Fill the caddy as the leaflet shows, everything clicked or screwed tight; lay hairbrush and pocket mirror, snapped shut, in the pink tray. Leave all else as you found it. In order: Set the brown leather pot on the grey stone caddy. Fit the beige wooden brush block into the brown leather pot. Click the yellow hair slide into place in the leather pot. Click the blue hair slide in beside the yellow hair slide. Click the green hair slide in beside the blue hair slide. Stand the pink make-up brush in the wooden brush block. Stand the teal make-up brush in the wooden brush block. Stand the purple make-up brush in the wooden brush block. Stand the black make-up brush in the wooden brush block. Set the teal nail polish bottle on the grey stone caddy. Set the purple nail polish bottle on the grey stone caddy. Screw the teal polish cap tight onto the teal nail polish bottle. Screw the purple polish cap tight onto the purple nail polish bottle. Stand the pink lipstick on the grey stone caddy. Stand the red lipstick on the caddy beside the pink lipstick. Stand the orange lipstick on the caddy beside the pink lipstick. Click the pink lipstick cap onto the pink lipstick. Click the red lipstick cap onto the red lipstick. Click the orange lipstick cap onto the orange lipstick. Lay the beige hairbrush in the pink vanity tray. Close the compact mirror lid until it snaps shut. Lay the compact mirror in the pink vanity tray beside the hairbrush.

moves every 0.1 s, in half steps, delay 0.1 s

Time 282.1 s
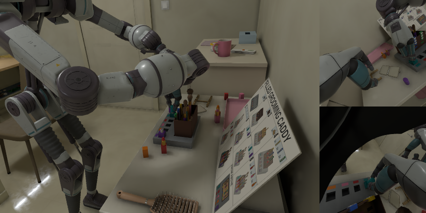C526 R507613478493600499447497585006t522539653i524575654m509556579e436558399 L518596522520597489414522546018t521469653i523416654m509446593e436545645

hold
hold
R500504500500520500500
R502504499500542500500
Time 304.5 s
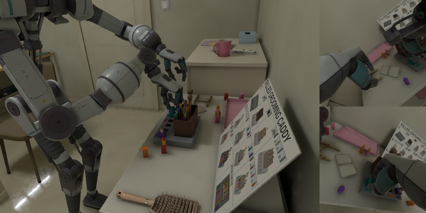C526 R507614477500600501586500448010t522537652i523579654m509555581e405592412 L518596522520597489414522546018t521469653i523416654m509446593e436545645

Rt499498501i499502501
R500488500m500500503
R500472500i500501500m500500503e515490496
R500460500t500499500
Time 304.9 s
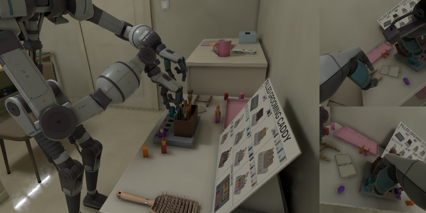C526 R507612477500600501586500448012t522535653i523581655m509554586e405592413 L518596522520597489414522546018t521469653i523416654m509446593e436545645

R500460500m500500503
R500472500m500500503
hold
R500496500m500500503
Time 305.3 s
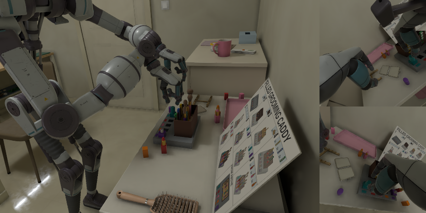C526 R507605477500600501586500448013t521534653i523582655m509554590e408590412 L518596522520597489414522546018t521469653i523416654m509446593e436545645

hold
hold
hold
R500502500500482500500
R500502500500460500500
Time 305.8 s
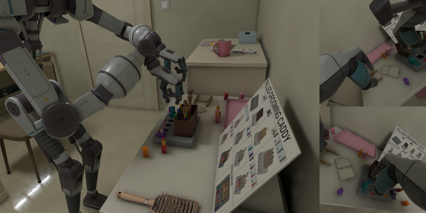C526 R507605477500600501586500449013t521534653i523582655m509554592e408590411 L518596522520597489414522546018t521469653i523416654m509446593e436545645

R502504499500432500500e487472419
R500504497501412502500
R500506497503400500500e488444393
R499504498504398499500
